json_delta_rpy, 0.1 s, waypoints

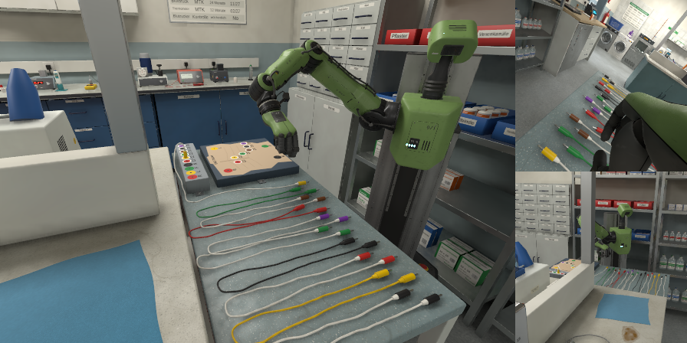R 508 -340 103, 1 11 -99, 57 82 10, 6, tips 17 32 107, 18 62 108, 6 43 74, -10 40 66. Base. Camera 1167 -54 411, -77 -45 -45, -51 86 1

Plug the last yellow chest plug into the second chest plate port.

{"arm": {"position": {"x": -12.2, "y": 15.2, "z": -61.6}, "rotation": {"roll": 0.9, "pitch": 9.8, "yaw": -5.0}, "thumb": {"thumb_x": -0.1, "thumb_y": -0.1, "thumb_z": 0.0}, "index": {"index_x": 0.2, "index_y": 0.4, "index_z": 0.3}, "middle": {"middle_x": 0.0, "middle_y": 0.0, "middle_z": 0.2}, "ring": {"ring_x": 0.0, "ring_y": 0.0, "ring_z": -0.5}}, "base": {"forward": 0.2, "left": 0.0, "turn_left": -0.1}}
